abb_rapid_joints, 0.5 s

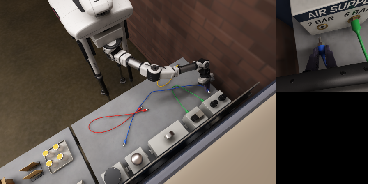R joints -13 96 -101 65 67 -76 83, 818 458 58, 55 0 -83, 0 -100 0, 17. Torso joints 621. Base. Camera 1042 -269 1177, -40 22 -89, 55 83 -5
MoveAbsJ [-13.4,96.5,-101.5,65.0,67.3,-76.3,83.4], vmax, fine, tool0;
g_MoveTo 16.5;
Set_torso [621.4];
Set_base [0.0,0.0,0.0];

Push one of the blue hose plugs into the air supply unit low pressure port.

MoveAbsJ [-12.8,96.3,-101.4,64.6,67.1,-75.9,82.8], vmax, fine, tool0;
g_MoveTo 0.4;
